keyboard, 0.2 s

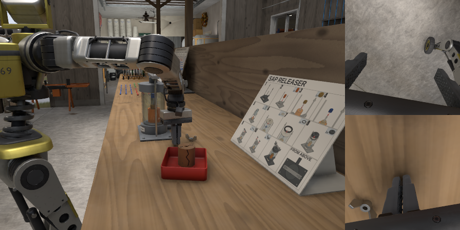R 12 319 919, 1 100 0, -94 0 -34, 4. L -789 90 1382, 0 100 0, 70 0 -71, 110. Base. Camera 342, 0 23 97, 100 1 0

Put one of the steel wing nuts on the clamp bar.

R> r33 w1 x4
